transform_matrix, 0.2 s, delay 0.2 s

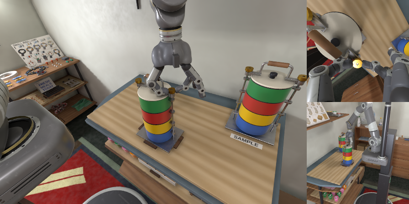R 465 -189 290, -1 0 -100, 70 -71 -1, 20, tips 0 -24 158, 30 94 177, 0 19 159, -30 95 176. Base. Camera 115 -411 582, 58 52 -62, 60 -79 -11
matrix: 0.712 0.702 -0.005 0.465 0.702 -0.712 0.003 -0.189 -0.002 -0.006 -1.000 0.290; gripper: 0.020; thumb: 0.000 -0.024 0.158; index: 0.030 0.094 0.177; middle: 0.000 0.019 0.159; ring: -0.030 0.095 0.176
base: 0.000 0.000 0.000

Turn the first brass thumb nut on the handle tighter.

matrix: 0.273 0.962 0.001 0.466 0.962 -0.273 -0.001 -0.188 -0.001 0.001 -1.000 0.290; gripper: 0.029; thumb: 0.000 -0.029 0.158; index: 0.030 0.095 0.176; middle: 0.000 0.024 0.160; ring: -0.030 0.094 0.176
